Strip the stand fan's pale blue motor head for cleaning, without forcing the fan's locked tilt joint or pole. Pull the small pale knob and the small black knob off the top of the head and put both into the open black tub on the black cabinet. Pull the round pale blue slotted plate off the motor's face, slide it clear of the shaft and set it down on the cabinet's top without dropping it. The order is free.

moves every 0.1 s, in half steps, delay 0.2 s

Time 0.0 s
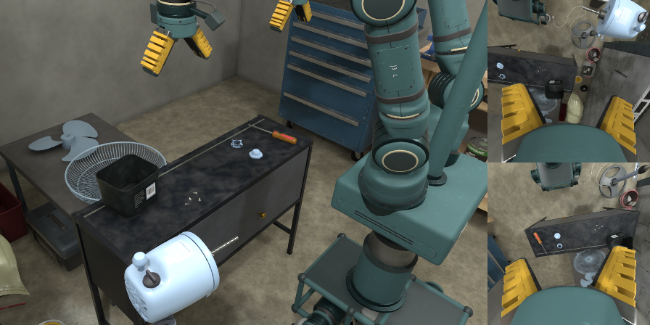C536 R537585527500600500434500425087e622533532 L475578436500600500435500424087e558534420

hold
R497504494498504498500
R494508484493508495500
R487516473489516489500
R482522464484522483500
R480528458482526480500
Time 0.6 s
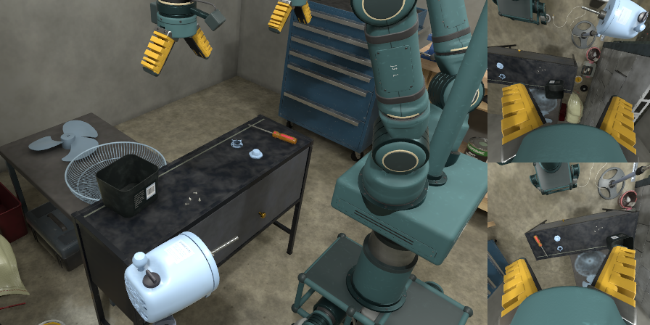C536 R537586525502600497431499427087e620534531 L475578436500600500435500424087e558534420

R480528458482526480500
R482528458482526482500
R482526458482526482500
R482526458482526482500
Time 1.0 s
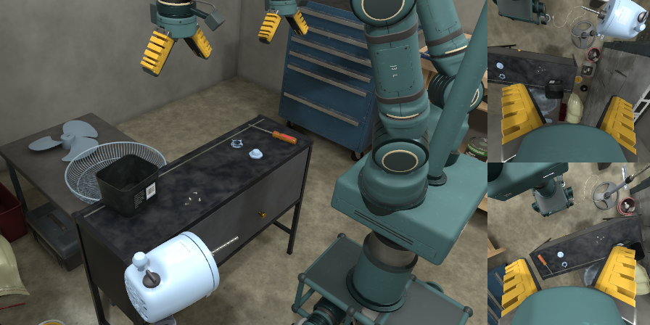C536 R532591516514597483419501441087e611538530 L475578436500600500434500424087e558534420

R480528456480526482500
R477530454480526482500
R478528456480526480500
R479528454480528480500
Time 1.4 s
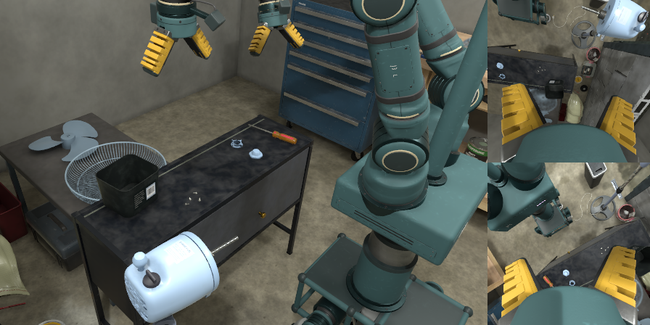C536 R528597507522592467410506457087e602543529 L475578436500600500435500424087e558534420

R480528456480528480500
R480526456482528482500
R480526456482528482500
R481528454480528482500
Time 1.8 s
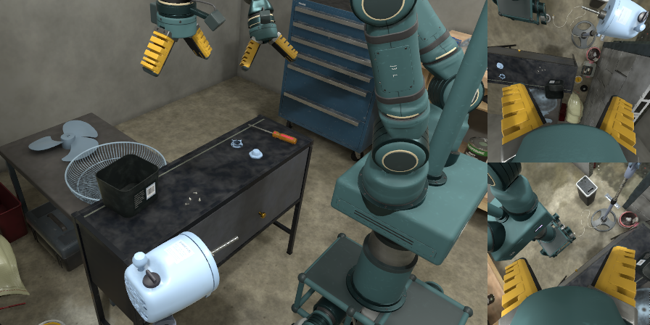C536 R523603498526582450405515474087e595548529 L475578436500600500434500424087e558534420

R482528458480528482500
R480526458480528480500
R480526458480528480500
R480526456480526482500
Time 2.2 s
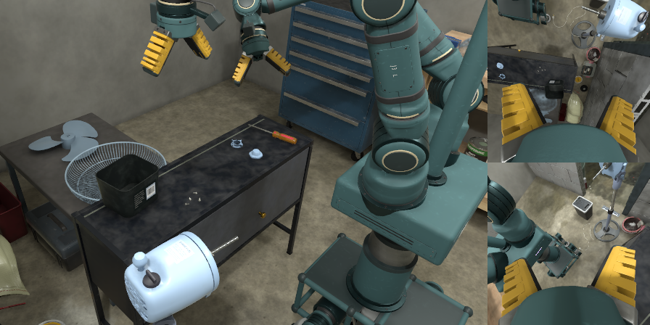C536 R519608489525571434404525491087e589553529 L475578436500600500434500424087e558534420

R480526458480526482500
R480526456480528480500
R480528456482528480500
R480528456482528482500
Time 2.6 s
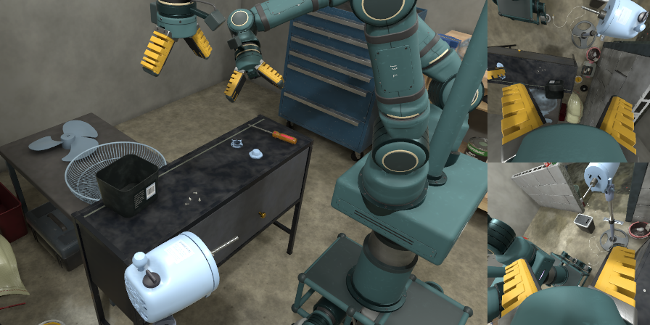C536 R515614480520557420408539505087e585558530 L475578436500600500434500424087e558534420

R480528456480528482500
R480526460480528482500
R480526458480528480500
R480526456482528480500
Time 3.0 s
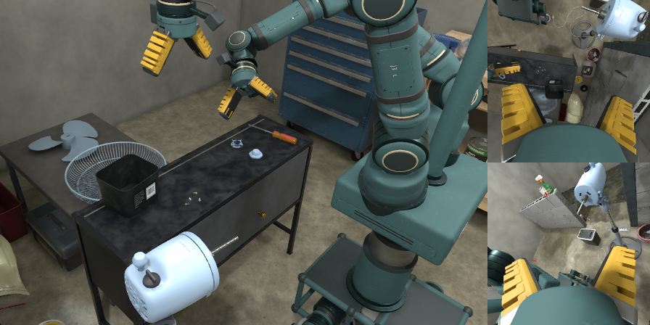C536 R510620470510543410416552516087e581563530 L475578436500600500435500424087e558534420

R477528454482528482500
R478528456480528482500
R480528458480528482500
R480528456480530480500
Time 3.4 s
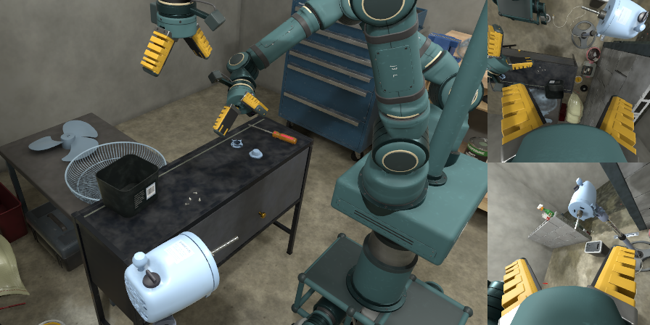C536 R506625461497530405429566523087e578568530 L475578436500600500434500424087e558534420

R479528454482528480500
R479528454482528480500
R477528454480528482500
R478528456480528482500
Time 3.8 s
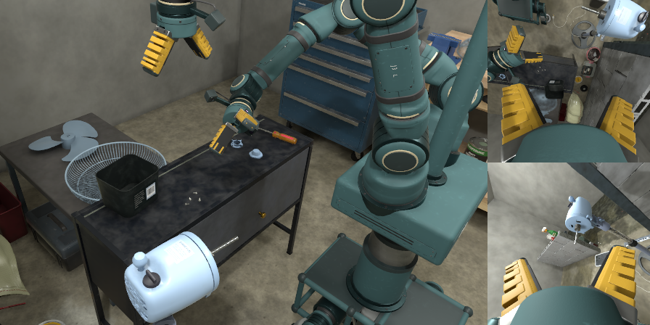C536 R501631452481518403444579526087e574575531 L475578436500600500434500424087e558534420

R480528456482528480500
R479528454482528480500
R478528456482528482500
R478528458480530482500
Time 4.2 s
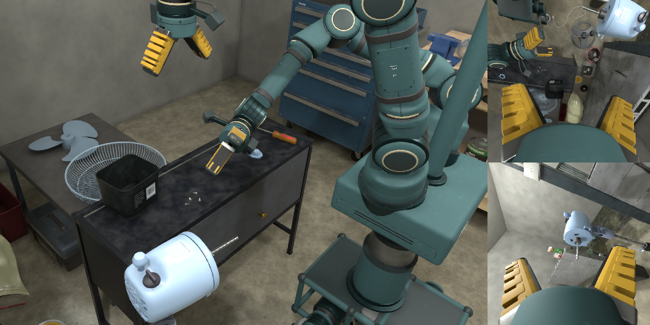C536 R496637442464509407461589523087e570584530 L475578436500600500434500424087e558534420

R478528456480530482500
R479528452480528482500e483546468
R479528450482528482500e483536451
R478532442482528480500e484534437
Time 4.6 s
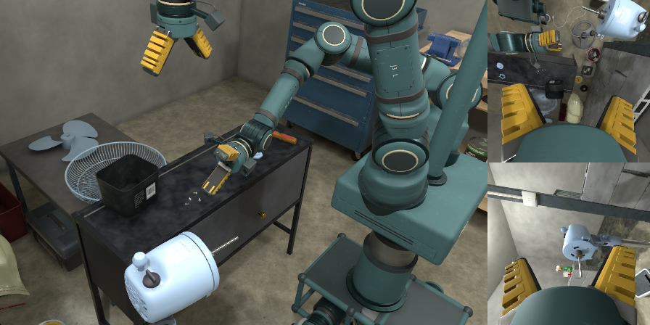C536 R491643433446502416478596516087e566596529 L475578436500600500434500424087e558534420

R477536434480530480500
R478538424482526484500
R482540417487522487500
R486534425491516491500
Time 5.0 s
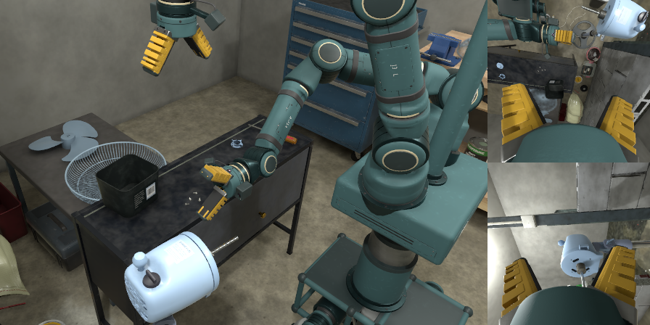C536 R487650421431500428495600505087e562604516 L475578436500600500434500424087e558533420

R492524444
R496512464
R498506478
R499504488
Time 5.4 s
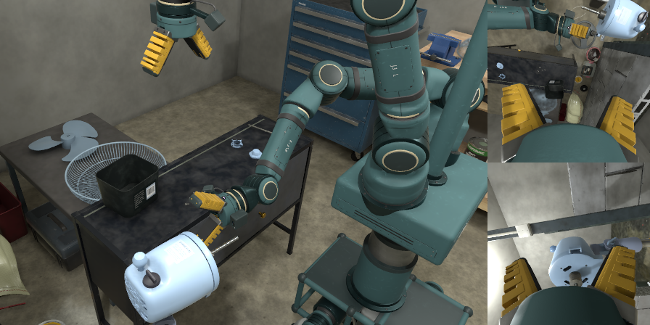C536 R484656407425500434500600500087e561612500 L475578436500600500435500424087e558533420

R499502494
hold
hold
R498500498500500500461
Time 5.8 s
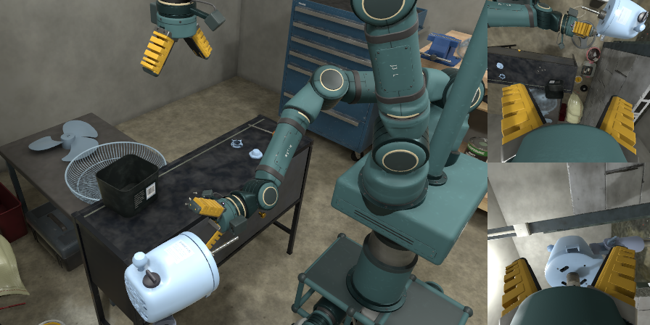C536 R484657405425500434500600500087e562614497 L475578436500600500435500424087e558533420

R487506493
R477512486
R472512483
R474506480
R478502482
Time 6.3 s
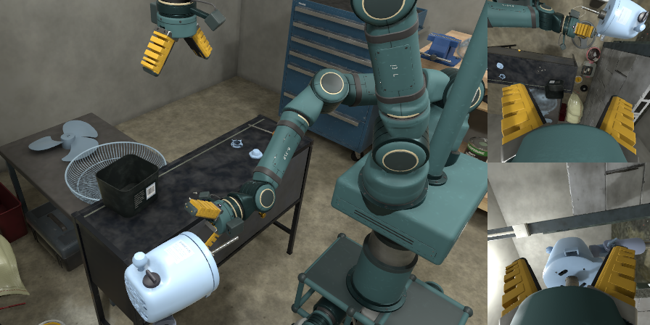C536 R481658403425500434500600500087e562616495 L475578436500600500434500424087e558533420

R482500484
R487500489
R491498493
R496500496
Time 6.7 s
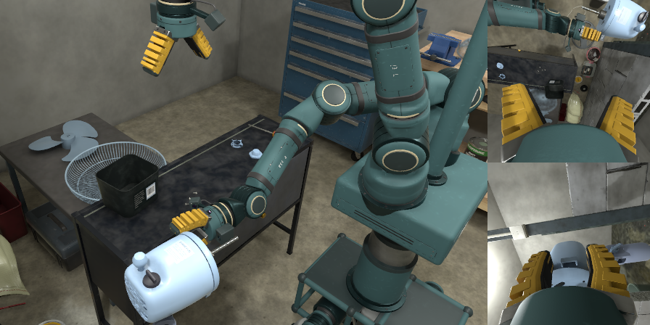C536 R477659400425500434500600500049e563621488 L475578436500600500434500424087e558533420

R498502496
hold
hold
hold
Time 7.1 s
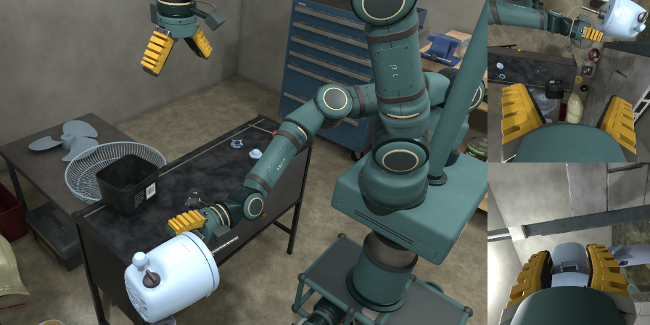C536 R475659398425500434500600500049e564622486 L475578436500600500435500424087e558533420

R500498500500500500460
R500500500500500500460
R500500500500500500460
R500500500500500500460
R500502500500500500475
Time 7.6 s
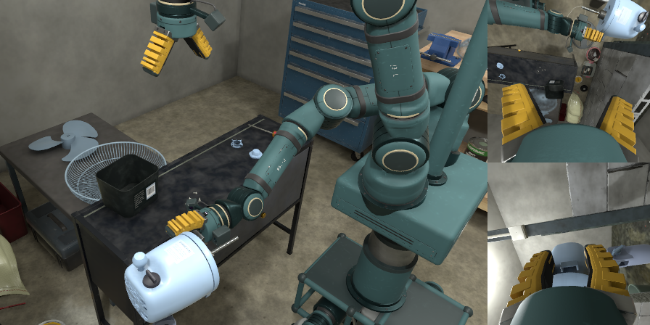C536 R475659398425500434500600500036e564622486 L475578436500600500434500424087e558533420

hold
R500502500
R504502502
R507502505
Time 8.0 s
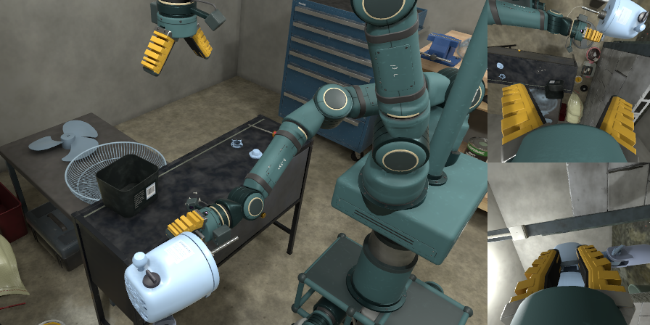C536 R475659399425500434500600500023e564622487 L475578436500600500434500424087e558533420

R509498507
R509498509
R509500507
R505500506
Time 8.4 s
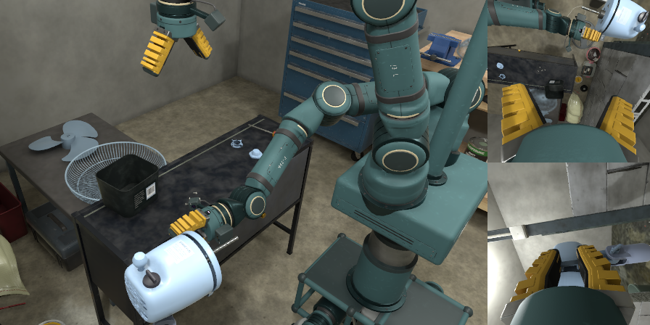C536 R477659400425500434500600500022e563621488 L475578436500600500434500424087e558533420

hold
hold
hold
R509500509
R520500518
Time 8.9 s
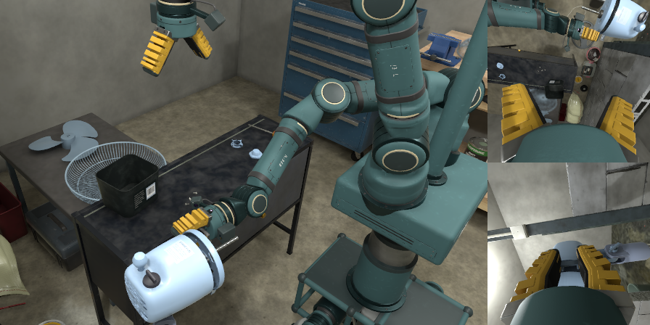C536 R478659401425500434500600500022e563620490 L475578436500600500434500424087e558533420

R527500525500502500500
R531500529500504500500
R538500534500506500500e496466537 Le500502500
R544500540500510500500
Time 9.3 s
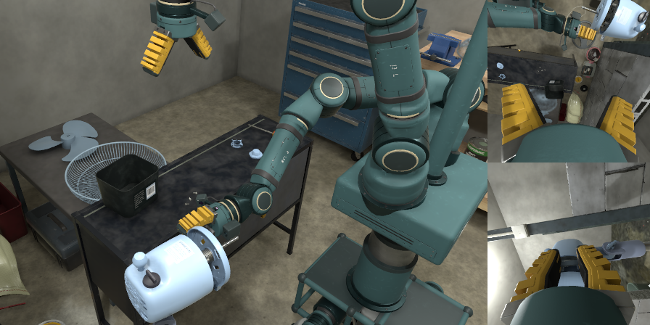C536 R481659404425500434500600500022e562617495 L475578436500600500434500424087e558533420

R549500543500512500500
R547500546500512500500
R543500546500510500500
R535500549500510500500
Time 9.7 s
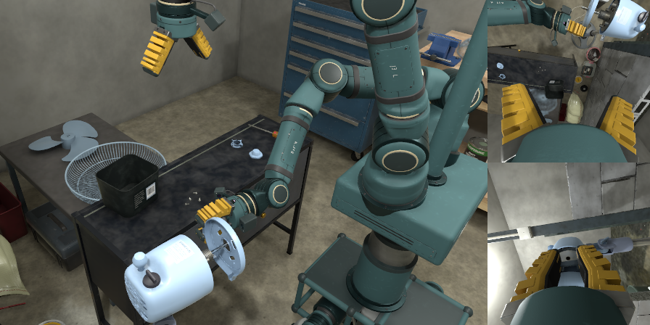C536 R490659412421500439500600500022e561611503 L475578436500600500434500424087e558534420

R507500554
R478500564
R458504583500504498500
R455508597501506494500e508488561
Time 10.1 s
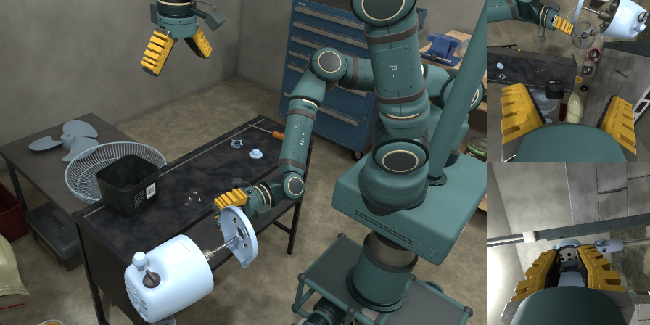C536 R497659422417500444500600501022e562607511 L475578436500600500434500424087e558534420

R469516608503508490500e510484563
R489526610507510485500
R501530610508514481500
R503532614508516481500
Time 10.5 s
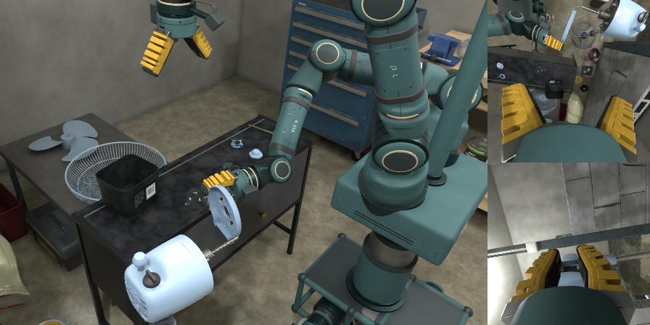C536 R489661441415504448504600502022e563605524 L475578436500600500435500424087e558534420

R505532612508514481500
R505532610508514481500
R505532612508516481500
R505532610508514481500
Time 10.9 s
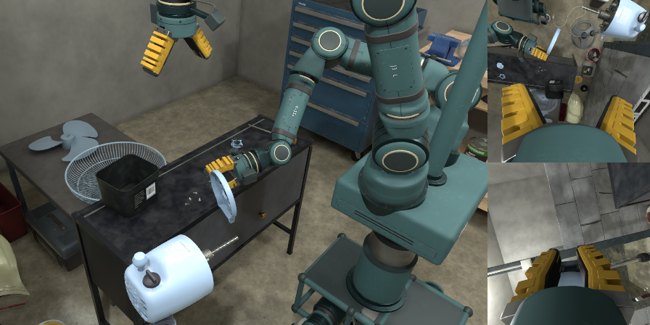C536 R491667464412518457517598506022e567601537 L475578436500600500434500424087e558534420

R505532614508514479500
R505532614508516479500
R505532612508516481500
R505532610508514481500e518474518
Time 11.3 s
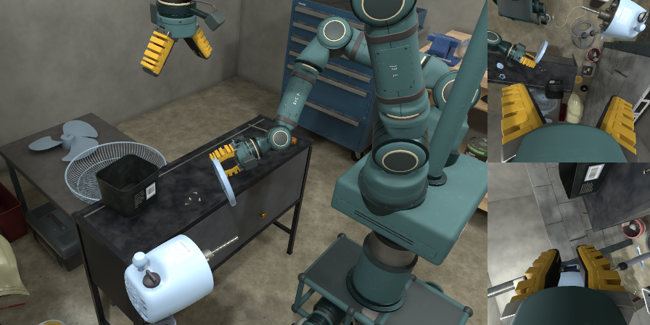C536 R492674488411533467532594509022e573596548 L475578436500600500434500424087e558534420

R505532614508514481500e513470507
R505530610508516481500e510472503
R505530612508516481500e511480507
R507534614508516479500e509486507
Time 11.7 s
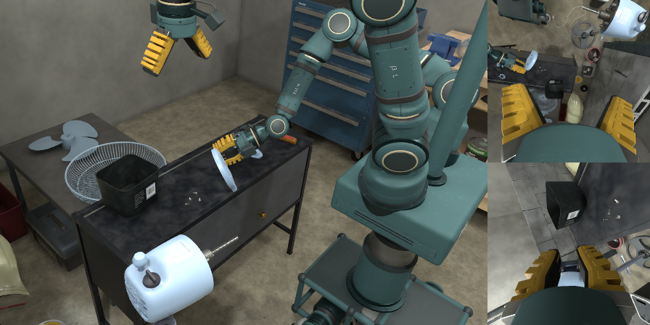C536 R494681511414546479545589510022e577591553 L475578436500600500435500424087e558534420

R506532616508516479500e504486498
R507532610508514481500e494488484
R507534610508514481500e490496481
R505538608508514481500e488508485
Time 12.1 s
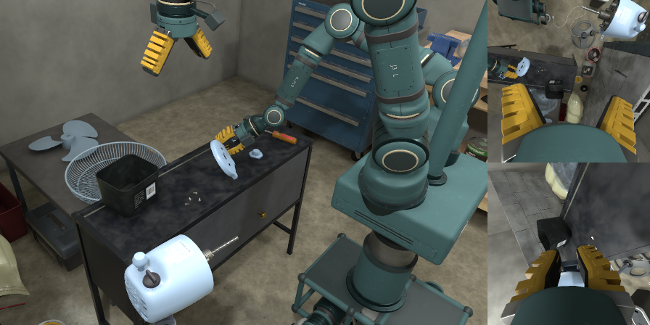C536 R495688535420559491558581508022e579588554 L475578436500600500434500424087e558534420

R504548598507512485500e487530495
R504556582505508489500e493544511
R504552558503506494500e498548520
R502542538e504538520
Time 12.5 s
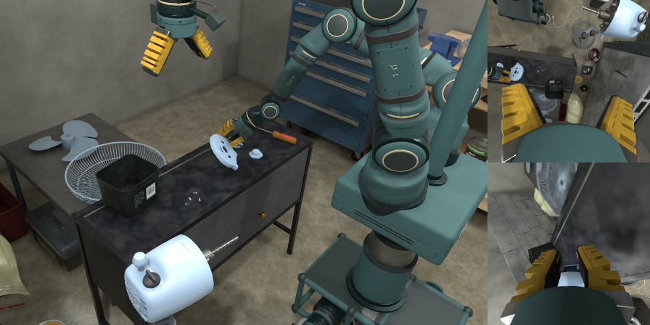C536 R497696557427568501568573507022e577591552 L475578436500600500435500424087e558534420

R502526516
R501518510
R498508504
hold
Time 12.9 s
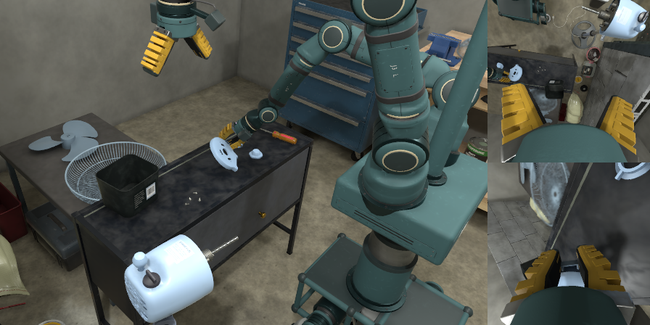C536 R498705566429571504571570506022e577599556 L475578436500600500435500424087e558534420

R502502500
hold
hold
hold
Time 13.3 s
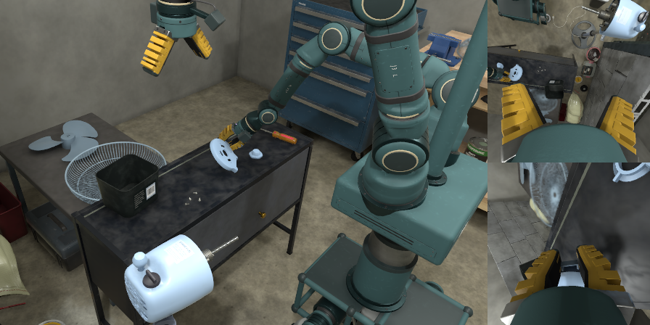C536 R497706567429570504570571506022e577601556 L475578436500600500434500424087e558534420

R502506500499504494500
R506514499499508486500
R510522499498514478500e478496458
R514526497497518472500
R514528497499520470500
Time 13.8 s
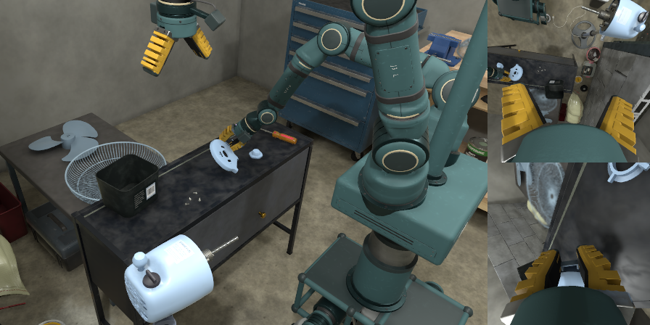C536 R498707567432574505574567504022e576601555 L475578436500600500434500424087e558534420

R516530498499522468500
R516530498497522468500
R516526496495522468500e493522493
R516524496495522466500e501526506
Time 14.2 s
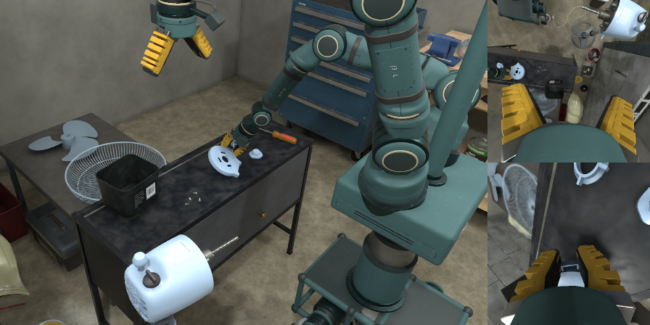C536 R501713566450586512586551491022e571602546 L475578436500600500434500424087e558534420

R514520497493520469500e504532516
R514520495491520469500e506540520
R516520494491520471500e504546518
R514520495491520471500e503550514
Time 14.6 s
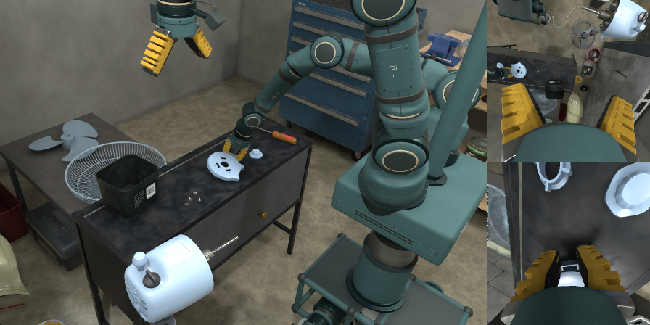C536 R504718566473595514592530476022e570607546 L475578436500600500434500424087e558534420

R512518495491518475500e505552510
R510516495492514481500e505546508
R508510497495510486500e502534504
R506508497497506490500
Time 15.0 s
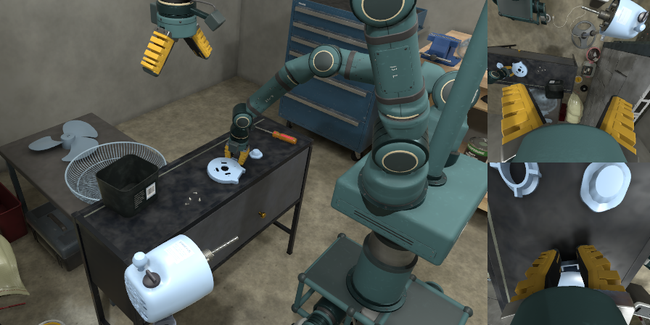C536 R507723564495599510592509461022e572617549 L475578436500600500434500424087e558534420

R502502498497504494500
hold
R500502500500502500528
R500502500500500500500
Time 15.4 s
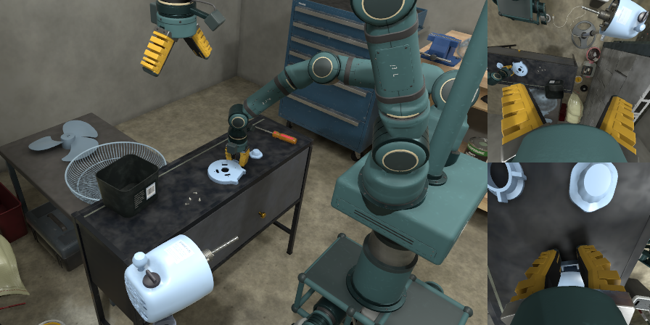C536 R508724564503600506590500456022e572623550 L475578436500600500435500424087e558533420

hold
hold
hold
hold
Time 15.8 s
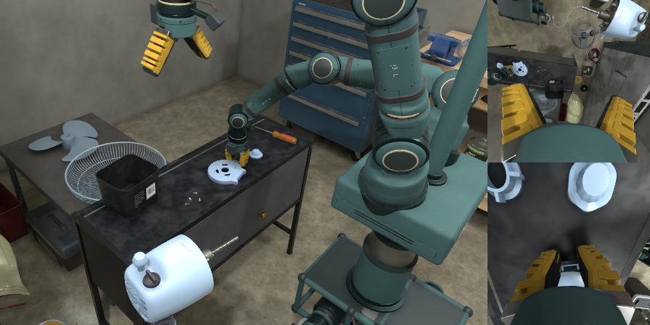C536 R508724564503600506590500456022e572623550 L475578436500600500435500424087e558533420

hold
hold
R502478502 L498506480500502500460
R503452506 L494512456500502500460
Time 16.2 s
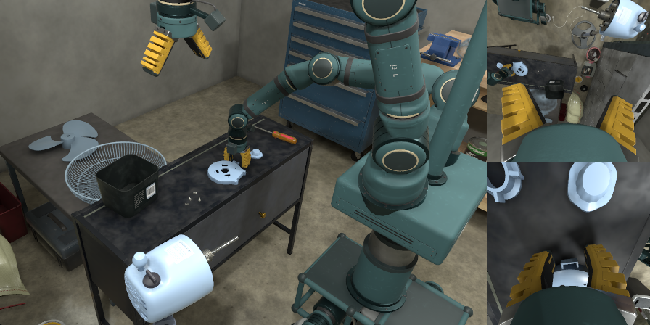C536 R508724564503600506590500456045e572623550 L475578436500600500434500424087e558533420

R507422505 L491518429500504500460
R512408501 L487524411500504500460
R514392501 L486528399500506500473
R518394496 L486528399500506500500
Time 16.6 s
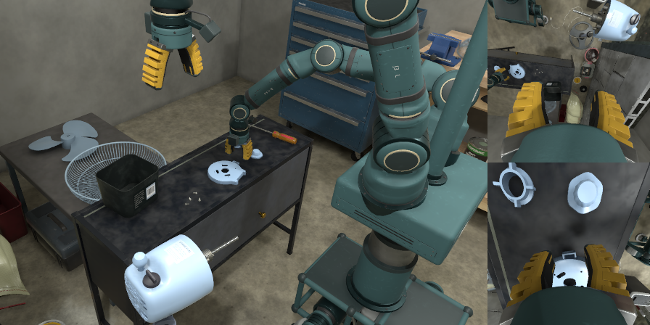C536 R509713565503600506590500456045e573614552 L473581426500600500433500426052e558534419

R526392497 L486528397500506500500
R536396496500500498540 L485528395500506502500
R550402497500500498540 L487528395498506500500
R564412498500500498540 L488528397498506500500
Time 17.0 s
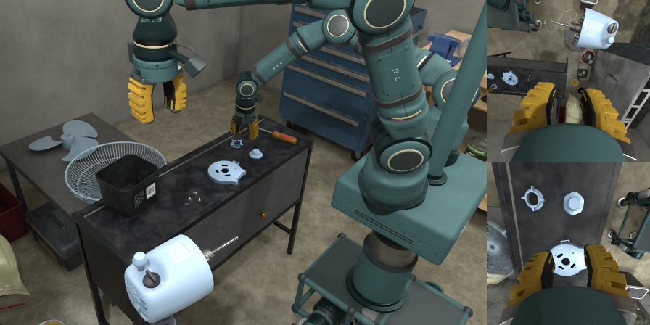C536 R514691564502600507590501456045e578593555 L470587404501600500430501429038e554536417

R578424500500500498540e563404506 L486528399500506500500
R588436499498500498537e567410503 L486530401
R598442498e573416505 L489536409498504500500
R599450500 L491540431498504502500
